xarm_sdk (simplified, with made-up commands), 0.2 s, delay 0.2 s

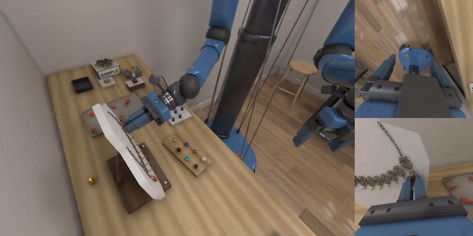R 485 -458 130, 64 -72 -27, -75 -66 0, 11. L 451 97 122, 0 0 -100, 0 -100 0, 94. Base. Camera 773 -291 509, -67 -6 -74, -13 99 4
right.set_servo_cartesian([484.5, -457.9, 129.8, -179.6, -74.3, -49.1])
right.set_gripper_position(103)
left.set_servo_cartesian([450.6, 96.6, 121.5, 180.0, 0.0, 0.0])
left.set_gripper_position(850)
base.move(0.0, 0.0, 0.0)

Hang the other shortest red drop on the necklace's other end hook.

right.set_servo_cartesian([485.8, -459.0, 129.7, -179.7, -74.1, -49.0])
right.set_gripper_position(239)
left.set_servo_cartesian([451.0, 96.3, 121.4, 180.0, 0.0, 0.0])
base.move(0.1, 0.0, 0.0)
